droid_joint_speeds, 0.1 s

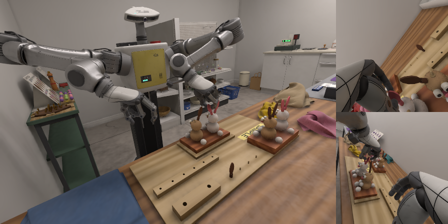R joints 82 96 -87 132 103 -25 5, 535 -268 205, 0 26 -97, 70 69 18, 67, tips 12 9 134, 26 92 135, 7 92 135, -11 44 71. L joints 99 35 -98 125 56 -100 111, 575 33 171, 9 35 -93, -99 -5 -11, 7, tips 17 -34 122, 18 -68 124, 7 -46 79, -10 -44 71. Torso joints 675. Base. Camera 1024 -452 441, -79 47 -39, 55 83 -9

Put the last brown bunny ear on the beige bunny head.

[0.00, 0.00, 0.00, 0.00, 0.00, 0.00, 0.00, 0.35, 0.000, 0.000, 0.000, 0.000, 0.000, 0.000, 0.000, 0.000, 0.000, 0.000, 0.000, 0.000, 0.12, -0.02, 0.16, -0.04, 0.20, -0.06, -0.08, 0.93, 0.000, 0.000, 0.000, 0.000, 0.000, 0.000, 0.000, 0.000, 0.000, 0.000, 0.000, 0.000, 0.000, 0.000, 0.000, 0.00]
